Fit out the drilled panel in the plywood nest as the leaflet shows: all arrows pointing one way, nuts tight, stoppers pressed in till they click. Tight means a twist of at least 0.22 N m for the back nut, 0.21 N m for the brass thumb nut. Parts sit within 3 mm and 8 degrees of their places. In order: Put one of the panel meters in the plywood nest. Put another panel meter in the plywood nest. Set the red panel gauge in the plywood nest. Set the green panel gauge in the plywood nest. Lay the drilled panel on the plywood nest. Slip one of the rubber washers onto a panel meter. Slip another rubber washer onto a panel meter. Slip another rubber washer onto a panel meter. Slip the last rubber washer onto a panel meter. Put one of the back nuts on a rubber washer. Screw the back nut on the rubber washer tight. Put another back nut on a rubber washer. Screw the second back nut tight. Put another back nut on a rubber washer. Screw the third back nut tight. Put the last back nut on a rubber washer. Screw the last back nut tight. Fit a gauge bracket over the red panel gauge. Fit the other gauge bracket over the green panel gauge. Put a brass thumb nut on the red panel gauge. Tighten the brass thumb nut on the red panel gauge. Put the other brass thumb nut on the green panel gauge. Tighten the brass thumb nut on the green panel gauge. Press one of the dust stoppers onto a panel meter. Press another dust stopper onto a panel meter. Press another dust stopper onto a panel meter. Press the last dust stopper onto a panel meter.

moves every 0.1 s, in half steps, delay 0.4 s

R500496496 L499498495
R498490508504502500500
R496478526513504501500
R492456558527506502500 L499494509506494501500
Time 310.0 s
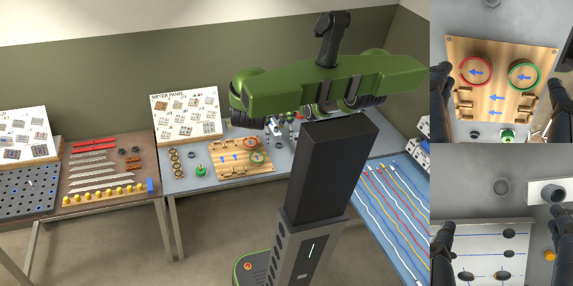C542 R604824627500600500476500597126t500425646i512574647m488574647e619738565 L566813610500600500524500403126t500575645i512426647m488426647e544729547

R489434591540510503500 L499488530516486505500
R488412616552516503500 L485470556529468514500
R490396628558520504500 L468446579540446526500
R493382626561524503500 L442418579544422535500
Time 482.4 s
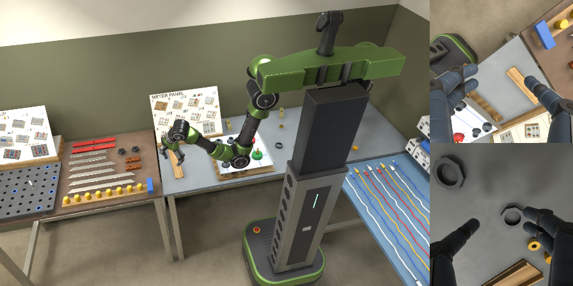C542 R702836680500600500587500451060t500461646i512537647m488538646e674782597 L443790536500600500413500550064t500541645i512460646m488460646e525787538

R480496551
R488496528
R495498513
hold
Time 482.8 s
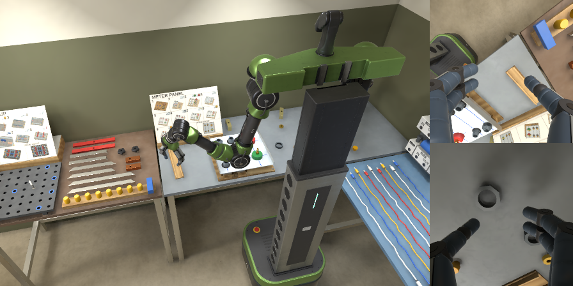C542 R695836698500600499591500458060t500461646i512537647m488538646e677774612 L443790536500600500413500550064t500541645i512460646m488460646e525787538

R500500500500498500500
hold
hold
hold
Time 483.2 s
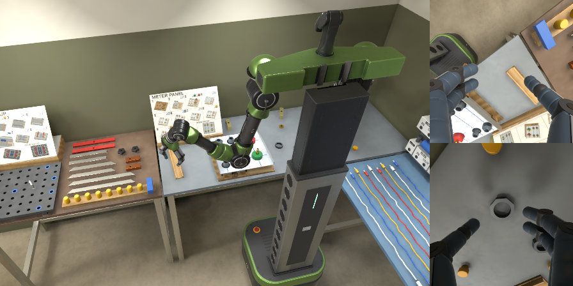C542 R693836705500600499592500460060t500461646i512537647m488538646e677770618 L443790536500600500413500550064t500541645i512460646m488460646e525787538

R500514493502502501500
R500534488
R499560486501504498500
R500574488501502498500
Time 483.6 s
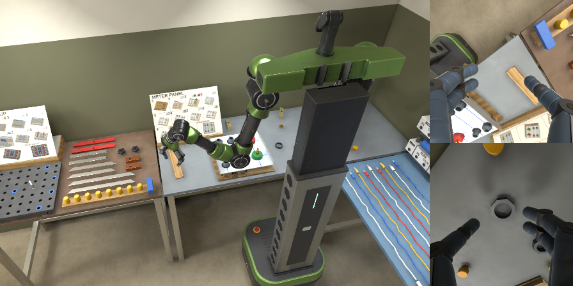C542 R693836705500600499592500461060t500461646i512537647m488538646e677769619 L443790536500600500413500550064t500541645i512460646m488460646e525787538

R501570491
R500554496
hold
R501514498
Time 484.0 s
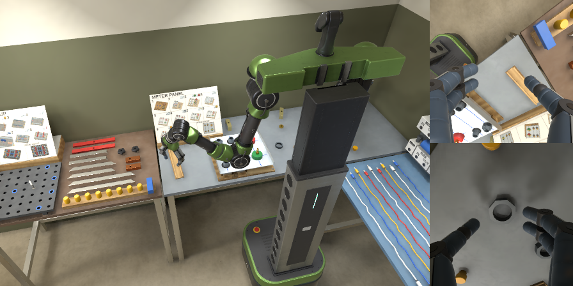C542 R693842704500600500592500460060t500461646i512537647m488538646e677770618 L443790536500600500413500550064t500541645i512460646m488460646e525787538

hold
hold
hold
Rt500504500i500496500m500496500
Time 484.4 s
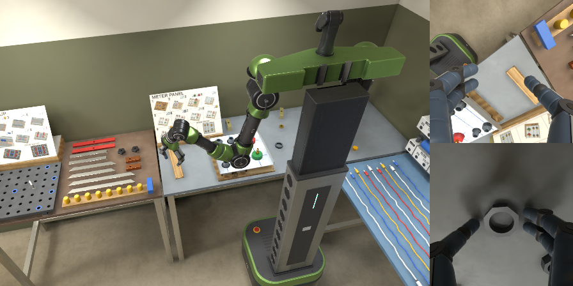C542 R693851703500600500592500460060t500461646i512537647m488538646e678768620 L443790536500600500413500550064t500541645i512460646m488460646e525787538

Rt500511500i500490500m500489500
Rt500509498i500493499m500493499
Rt500521494i500483496m500483497
Rt500532487i500474492m500475492
Ri500474492m500474492
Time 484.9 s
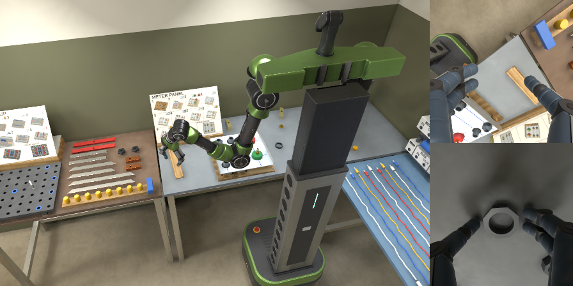C542 R693851703500600500592500460056t500463646i512536647m488536646e678768620 L443790536500600500413500550064t500541645i512460646m488460646e525787538

R499494497t500528490
R499482497t500526491i500477493m500476493
R496464500t500525492i500478494m500477494
R472436504500494500500t500524492i500479494m500478494
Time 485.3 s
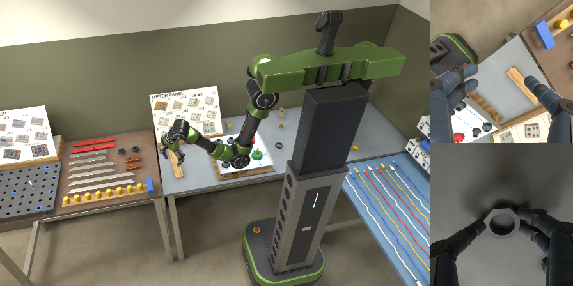C542 R693851703500600500592500460040t500472644i512529646m488530646e678768620 L443790536500600500413500550064t500541645i512460646m488460646e525787538

R444416509500486500500t500523492i500480494
R405404512503476499500t500523493i500481495m500479495
R377400512503470499500t500522493m500480494
R356406508503466499500m500480495
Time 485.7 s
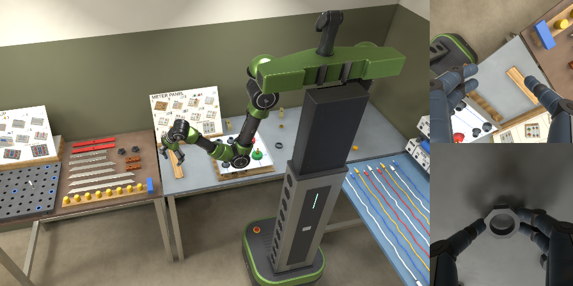C542 R692848703500600500592500460040t500472644i512528646m488529646e678769619 L443790536500600500413500550064t500541645i512460646m488460646e525787538

R346410505503462499500t500521494i500482495m500481495
R342420497503460499500
R338430491503458499500t500520494
R334442482503458499500
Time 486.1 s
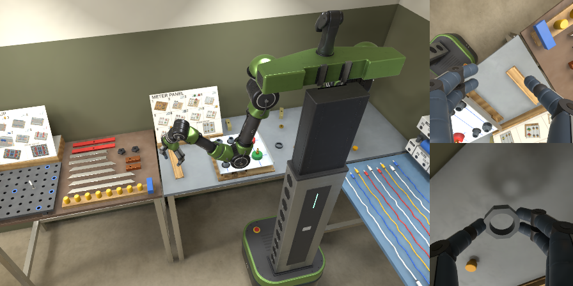C542 R678833705501600502596500472040t500472644i512528646m488529646e672772617 L443790536500600500413500550064t500541645i512460646m488460646e525787538

R331454475503458499500
R329470467503456502500
R330482458503456502500
R331490447503454502500
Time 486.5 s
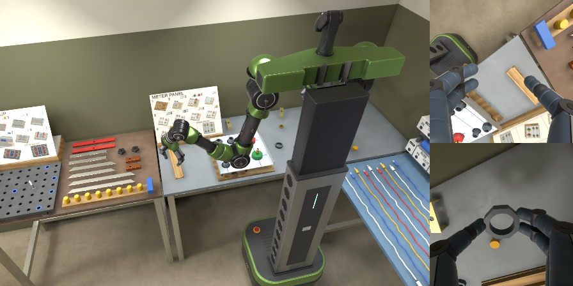C542 R653821706501600504600499493040t500471644i512528646m488529646e662774617 L443790536500600500413500550064t500541645i512460646m488460646e525787538

R334496440503454502500
R336498432503454502500
R339498422503454502500
R344498413503456502500t500519495i500483496m500482495
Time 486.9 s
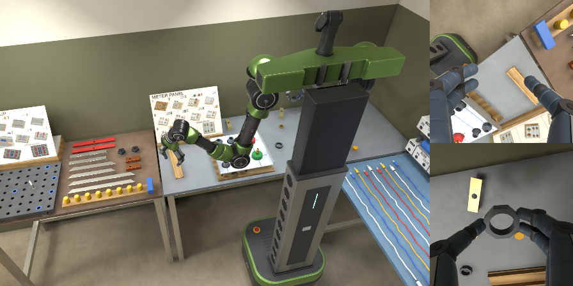C542 R625816701501600506599498517040t500471644i512528646m488529646e652774616 L443790536500600500413500550064t500541645i512460646m488460646e525787538

R348498406503454502500
R355498399503454502500
R359500392503454502500
R366500384502454504500i500484496
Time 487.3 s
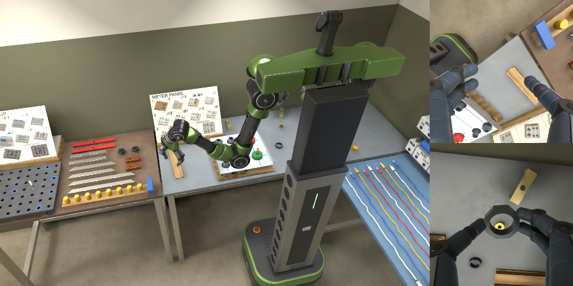C542 R599816690499600508591498541040t500471644i512528646m488529646e642775612 L443790536500600500413500550064t500541645i512460646m488460646e525787538

R372498378502454504500t500519495m500483495
R379498371502454504500i500485496
R387500364502454504500
R393504358502452504500
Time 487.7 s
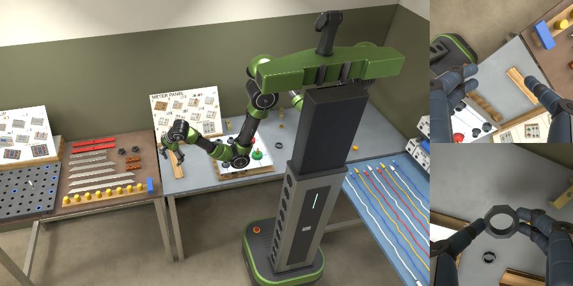C542 R575816674496599509578497563040t500471644i512528646m488529646e633777607 L442790536500600500413500550064t500541645i512460646m488460646e525787538

R400510353502452504500
R409516347501452505500
R417520345501454505500
R426522341501454505500
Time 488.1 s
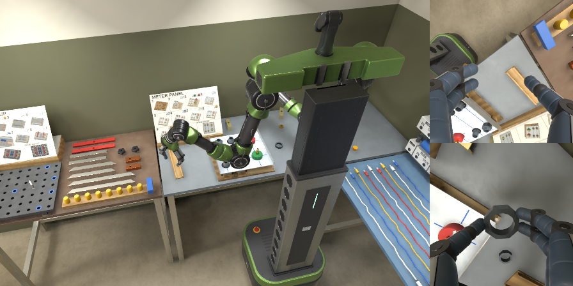C542 R555816654492599510560497580040t500471645i512528646m488529646e626778600 L442790536500600500413500550064t500541645i512460646m488460646e525787538

R436522340501454505500
R447520349500456504500
R459516365500462504500
R472510393501470503500
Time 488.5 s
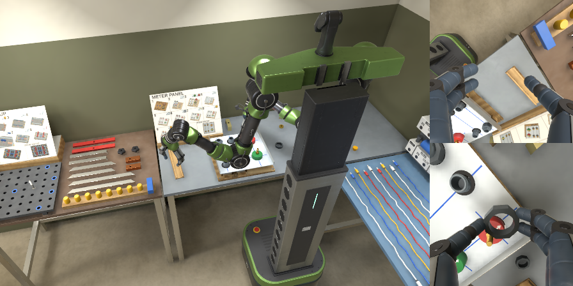C542 R540819630488599509537496593040t500471645i512528646m488529646e621779592 L442790536500600500413500550064t500541645i512460646m488460646e525787538

R483506423501478503500
R491502455
hold
hold
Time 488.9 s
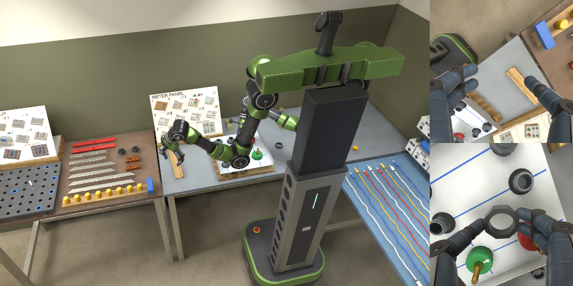C542 R531822607484599506515496599040t500471645i512528646m488529646e619780584 L443790536500600500413500550064t500541645i512460646m488460646e525787538

hold
hold
B497503500
B487511500
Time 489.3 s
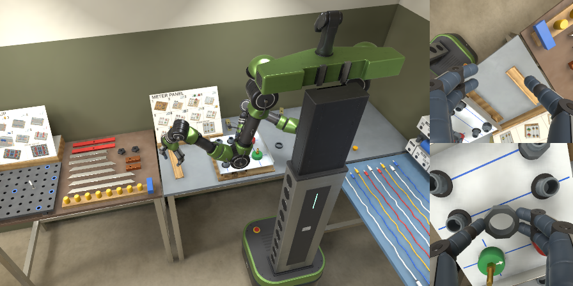C542 R529823600483598505507496600040t500471645i512528646m488529646e618780581 L443790536500600500413500550064t500541645i512460646m488460646e526787538

B474521499
B465528499
B462530499
B466527500
B476519500
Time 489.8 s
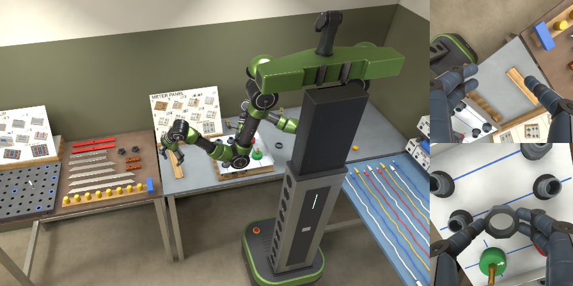C542 R528823598483598505507496600040t500471645i512528646m488529646e617780578 L442790535500600499413500550064t500541645i512460646m488460646e524787535

hold
R511502516497500501500
hold
hold
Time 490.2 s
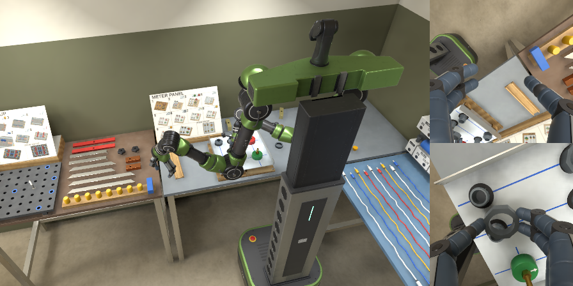C542 R519822579483598506507495600040t500471645i512528646m488529646e609780561 L432791515500600500413500550064t500541645i512460646m488460646e516787518

hold
hold
hold
R503498499t500518495
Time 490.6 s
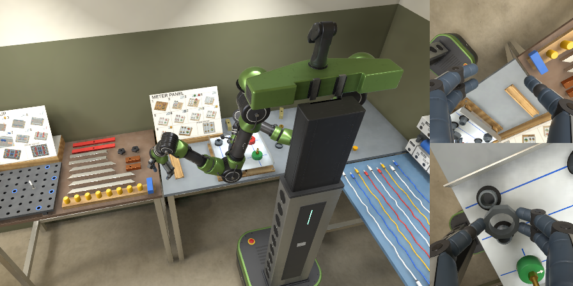C542 R519823579483598505507496600040t500471645i512528646m488529646e608781559 L432790515500600499413500550064t500541645i512460646m488460646e515787516

hold
hold
hold
hold
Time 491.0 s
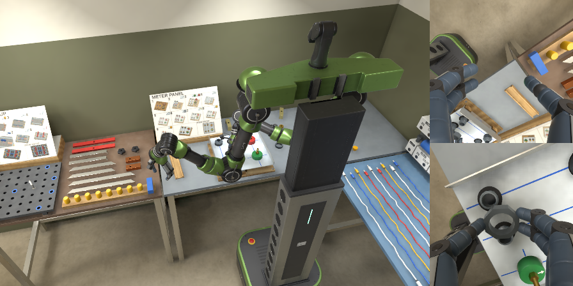C542 R518823577483598505507496600040t500471645i512528646m488529646e608780559 L431790514500600500413500550064t500541645i512460646m488460646e514787516

hold
hold
R500504496499498495500
R500510493497498489500
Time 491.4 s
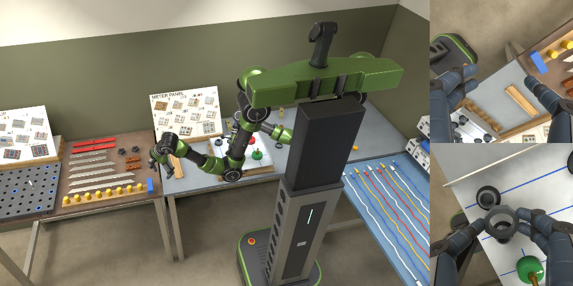C542 R519823578483598505507496600040t500471645i512528646m488529646e608780559 L432790515500600500413500550064t500541645i512460646m488460646e515787516

R495518488495496481500
R493522484494496475500
R493522484494496478500
R495516485495496481500
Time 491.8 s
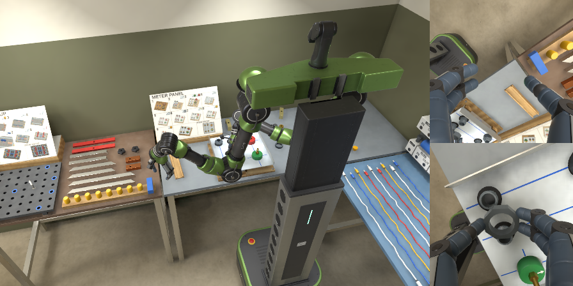C542 R518823578484599505507496600040t500471645i512528646m488529646e607780559 L432790514500600500413500550064t500541645i512460646m488460646e515787516

R499510490
hold
hold
hold
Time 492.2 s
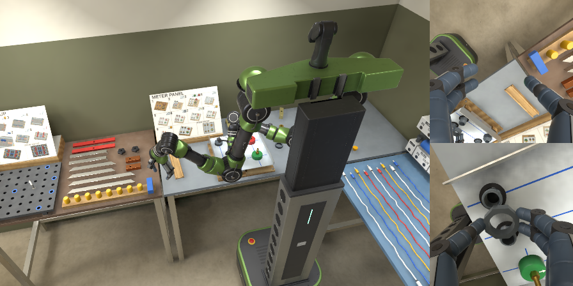C542 R517826576495600502505499600040t500471645i512528646m488529646e601777560 L432790515500600500413500550064t500541645i512460646m488460646e515787516

hold
hold
R498498499
R495500497
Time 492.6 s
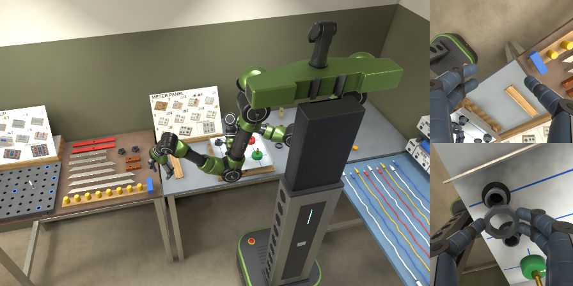C542 R517828575500600500504500600040t500471645i512528646m488529646e598775561 L432790515500600500413500550064t500541645i512460646m488460646e515787516

R490502497
R489502496502500501500
R489502496
R489502496
R489502496
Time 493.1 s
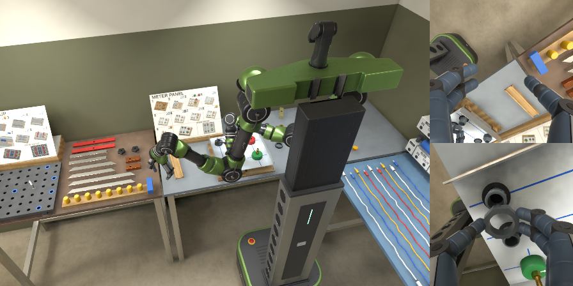C542 R517828575500600500504500600040t500471645i512528646m488529646e598775561 L432790515500600500413500550064t500541645i512460646m488460646e515787516

R489502496
R489502496
R489502496
R489502496502500501500
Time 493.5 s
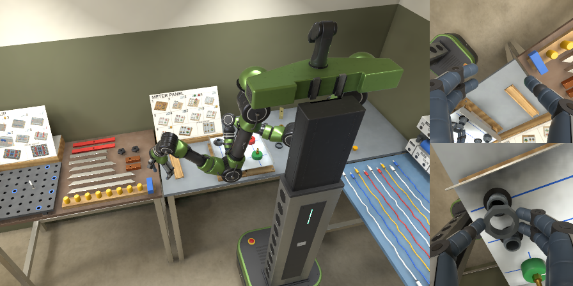C542 R514828574500600501504499600040t500471645i512528646m488529646e596774561 L432790515500600500413500550064t500541645i512460646m488460646e515787516

R490502494
R491504495
R495506497
R498510499
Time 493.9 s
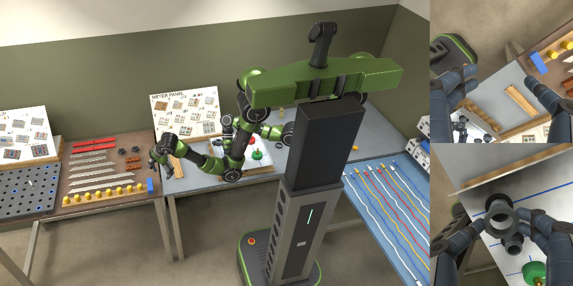C542 R512829574500600501504499600040t500471645i512528646m488529646e594773561 L432790515500600500413500550064t500541645i512460646m488460646e515787516

R501510498
R503512499
R503512499
R503514499
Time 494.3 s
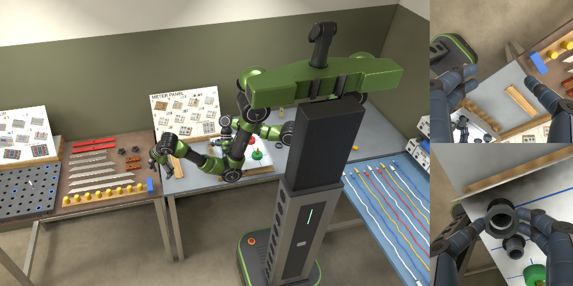C542 R510830573500600501504499600040t500471645i512528646m488529646e593772561 L432790515500600500413500550064t500541645i512460646m488460646e515787516

R501512498
R501512498
R501512498
R504512498
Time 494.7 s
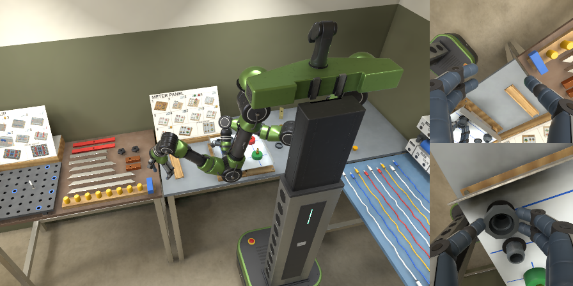C542 R510832573500600501504499600040t500471645i512528646m488529646e593772561 L432790515500600500413500550064t500541645i512460646m488460646e515787516

R503512499
R503510499
Rt500516496i500487496
R503498499
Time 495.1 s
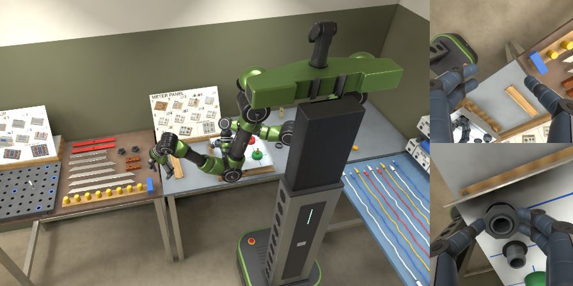C542 R510834573500600501504499600040t500471645i512528646m488529646e592771561 L432790515500600500413500550064t500541645i512460646m488460646e515787516

hold
hold
Ri500488497
hold
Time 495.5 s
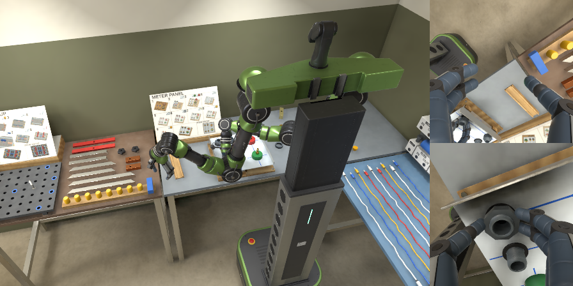C542 R510835573499600502504498600039t500471645i512526646m488528646e592771561 L432790514500600500413500550064t500541645i512460646m488460646e515787516

hold
R503500499500546500500
R504500500500594500500
R504500500500632500500
R504500500500640500500
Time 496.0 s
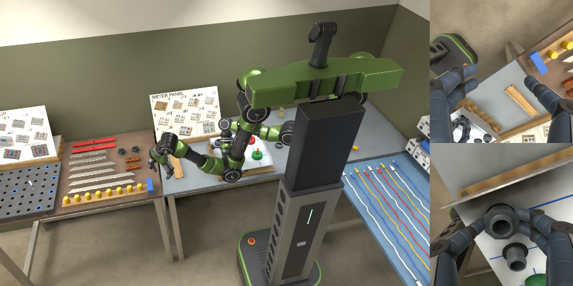C542 R510835573499600501504499600039t500471645i512526646m488528646e592771561 L432790515500600500413500550064t500541645i512460646m488460646e515787516

R504500500499606502500
hold
hold
hold
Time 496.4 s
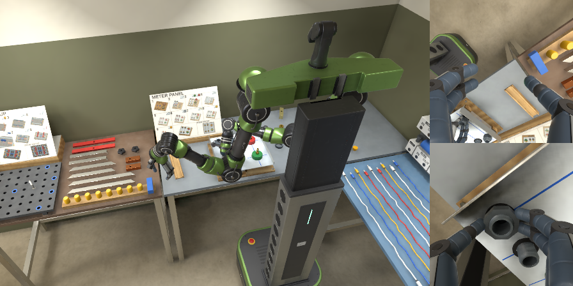C542 R510835574501600502540498592039t500470645i512526646m488528646e598776559 L432790514500600500413500550064t500541645i512460646m488460646e515787516

hold
hold
Rt500508499i500494499m500492498
Rt500501500i500499500m500499500
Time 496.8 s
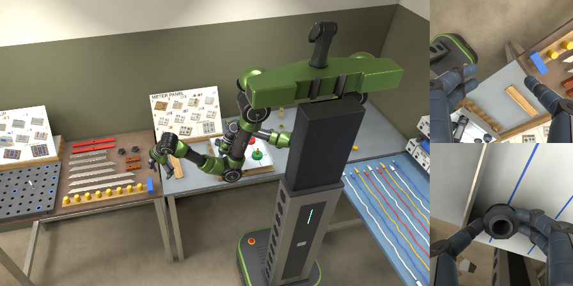C542 R510835574501600501576499565039t500470645i512526646m488528646e605780556 L432790515500600500413500550064t500541645i512460646m488460646e515787516

Rt500499500i500501500m500501500
Rt500498500i500503500m500503500
Rt500497500i500504500m500504500
Rt500497500i500504500
hold
Ri500504500m500502500
Rt500499500
